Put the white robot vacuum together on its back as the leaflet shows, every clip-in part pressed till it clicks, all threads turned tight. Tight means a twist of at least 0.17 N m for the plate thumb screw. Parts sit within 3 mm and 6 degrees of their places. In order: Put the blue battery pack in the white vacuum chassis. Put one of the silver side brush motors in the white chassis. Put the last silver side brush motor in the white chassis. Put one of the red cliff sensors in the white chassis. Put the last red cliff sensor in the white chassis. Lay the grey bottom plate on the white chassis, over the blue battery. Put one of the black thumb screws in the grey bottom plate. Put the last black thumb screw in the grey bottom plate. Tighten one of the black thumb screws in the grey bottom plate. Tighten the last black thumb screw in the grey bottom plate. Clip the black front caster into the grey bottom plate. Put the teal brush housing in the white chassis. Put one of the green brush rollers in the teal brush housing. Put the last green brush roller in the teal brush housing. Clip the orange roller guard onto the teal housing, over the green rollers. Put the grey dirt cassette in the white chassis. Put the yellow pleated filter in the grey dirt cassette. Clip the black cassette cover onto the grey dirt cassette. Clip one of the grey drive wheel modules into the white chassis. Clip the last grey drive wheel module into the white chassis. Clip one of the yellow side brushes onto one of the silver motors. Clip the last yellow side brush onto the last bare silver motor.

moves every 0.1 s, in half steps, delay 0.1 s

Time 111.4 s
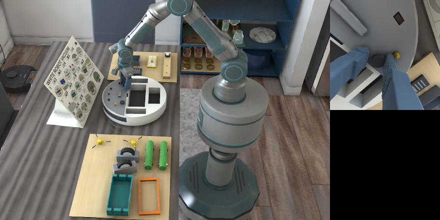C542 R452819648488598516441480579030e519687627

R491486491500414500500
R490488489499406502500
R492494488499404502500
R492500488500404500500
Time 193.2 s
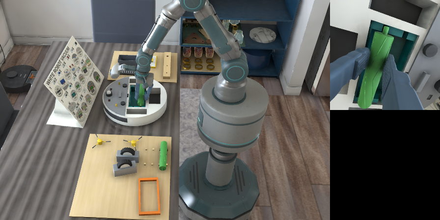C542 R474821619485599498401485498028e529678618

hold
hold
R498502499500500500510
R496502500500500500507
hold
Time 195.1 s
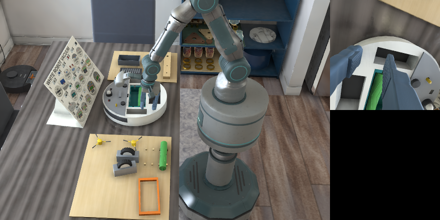C542 R484814588484599500401484500041e540673602

R543512374499502497500
R540512375499502497500
R540512375
R540514375498502499500
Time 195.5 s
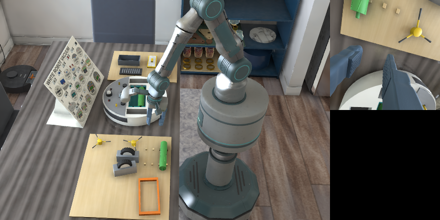C542 R493816563485599501401485501041e543674589

R542516376
R538522383498502499500
R533526394
R522530424
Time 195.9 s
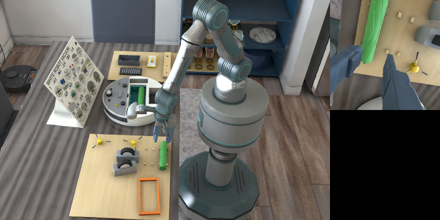C542 R500819541485599501401484503041e545677578

R511530457
R502522486
hold
R497502501
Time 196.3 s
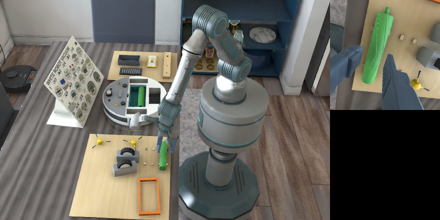C542 R503823533485599501401485503041e544681570

hold
hold
R495514502
R494526504
R495538502
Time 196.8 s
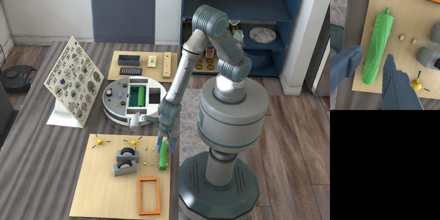C542 R503825533485599501401485503041e543682569

R497538501
R500532500498500499500
R502520501
R499512502
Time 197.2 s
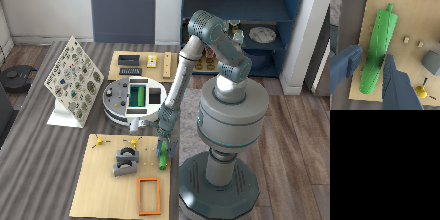C542 R503831533485599500401485503041e540685567

hold
hold
R497500501
R497500501500500500477
hold
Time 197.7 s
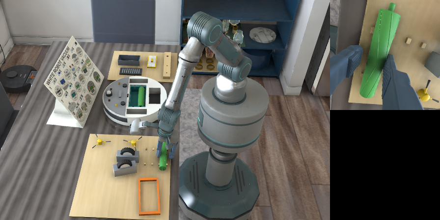C542 R503832533485599500401485503041e540686566

hold
hold
hold
hold
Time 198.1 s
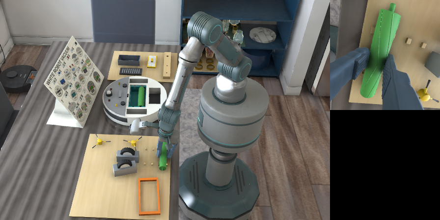C542 R503832533485599500401485503028e540686566

hold
hold
R497490501
R497474501
R497452501
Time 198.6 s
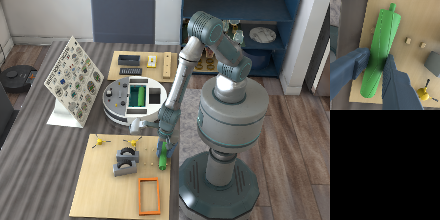C542 R503830533485599500401485503028e541685567

R496438505
R487436523
R477446549
R463460580501500498500
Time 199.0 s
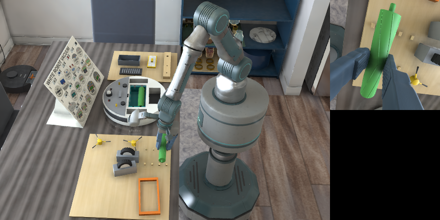C542 R502819536485599500401485503028e545679573

R453470606
R447480619
R446488622500498500500
R445494624
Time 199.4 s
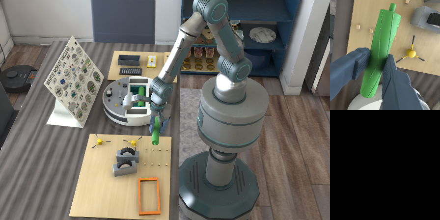C542 R492812560486599499401486502028e544673589

R445496624
R445496624
R445496624
R444494626502498501500
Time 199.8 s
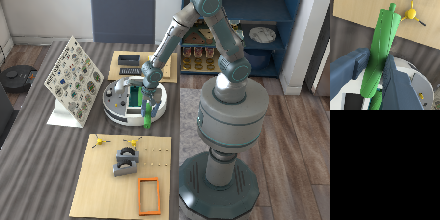C542 R482811585486599498401486502028e540673602

R445496624
R445496624
R444500622504498500500
R445506618
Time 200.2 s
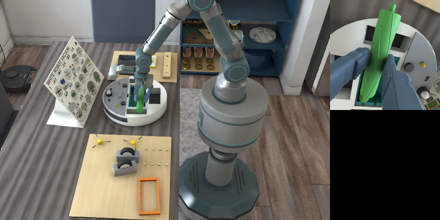C542 R471810610486599498401486500028e536674613

R451516605502498501500
R465524576
R478526543
R489518515
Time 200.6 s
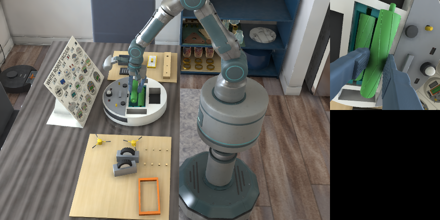C542 R465813626486599498401486499028e530678621

hold
R496502500
hold
hold
R496510500
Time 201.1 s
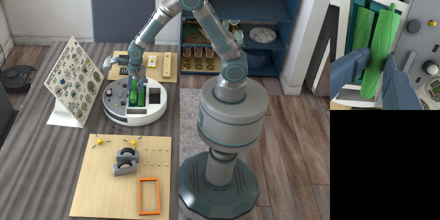C542 R464814626485599499401485499028e529678621

R496518500
R496524500
R496524498
R498526499
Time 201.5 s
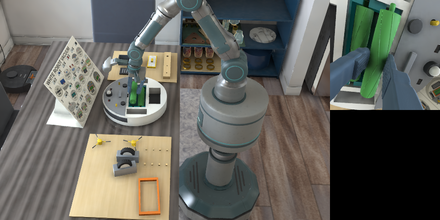C542 R464817626485599499401485499028e526680621

R498526499
R498520499
hold
hold
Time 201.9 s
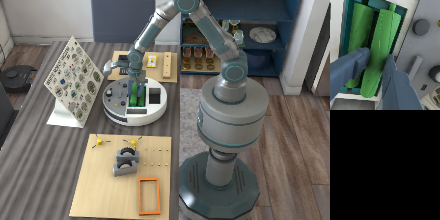C542 R464821626485599499401485499028e524682621

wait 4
R496502498
hold
hold
hold
R496504498500500500510
R496502498500500500507
R496502498
hold
hold
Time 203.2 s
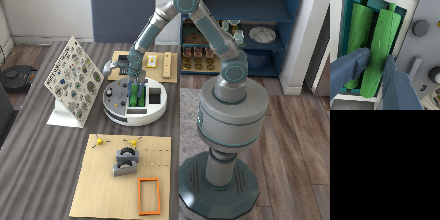C542 R464821626485599499401485499028e524682621

hold
hold
hold
hold
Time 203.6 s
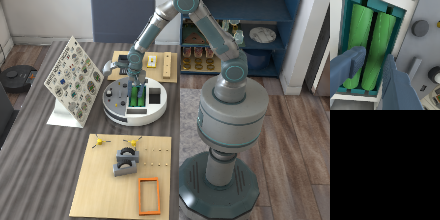C542 R464821626485599499401485499035e524682621

hold
hold
hold
R498488499
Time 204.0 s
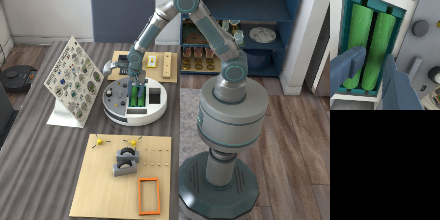C542 R464821626485599499401485499035e524682621

R498472495
R502460477
R507460452501500498492
R512470417
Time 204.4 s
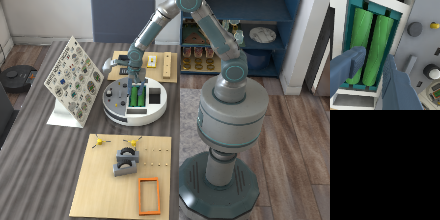C542 R464815623485599499401485499035e529678618

R516482389
R520496371499498497500
R520502366
R520506366499498497500
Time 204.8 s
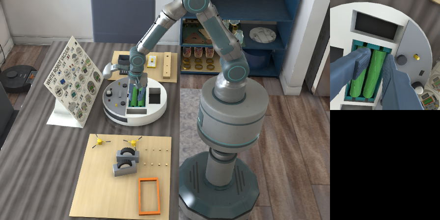C542 R468811601486599500401486499027e533676607

R520508366
R519508368498498499500
R519508368498498499500
R521508369
